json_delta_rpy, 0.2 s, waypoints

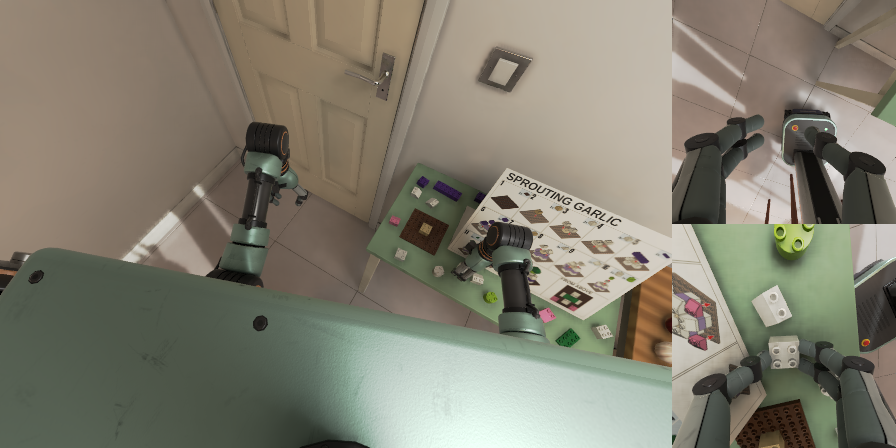R 415 -333 767, 0 1 -100, -82 57 0, 25, tips 0 -21 145, 12 22 146, -12 21 146. L 468 219 914, 0 0 -100, 0 -100 0, 44, tips 0 31 146, 12 -30 147, -12 -30 147. Base. Camera 114 11 1561, 43 8 -90, 19 -98 0

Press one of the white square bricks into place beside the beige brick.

{"right": {"position": {"x": 7.2, "y": 8.8, "z": 29.0}, "rotation": {"roll": 0.0, "pitch": 0.1, "yaw": 0.4}, "grip": 0.09, "thumb": {"thumb_x": 0.0, "thumb_y": 25.3, "thumb_z": -11.7}, "index": {"index_x": 0.0, "index_y": -20.8, "index_z": -7.8}, "middle": {"middle_x": 0.0, "middle_y": -20.9, "middle_z": -7.9}}, "left": {"position": {"x": -0.4, "y": 0.6, "z": 0.1}, "rotation": {"roll": 0.0, "pitch": -0.1, "yaw": 0.0}, "grip": 0.36, "thumb": {"thumb_x": 0.0, "thumb_y": 0.0, "thumb_z": 0.1}, "index": {"index_x": 0.0, "index_y": 0.0, "index_z": 0.4}, "middle": {"middle_x": 0.0, "middle_y": 0.0, "middle_z": 0.4}}, "base": {"forward": 0.4, "left": 0.4, "turn_left": 0.0}}
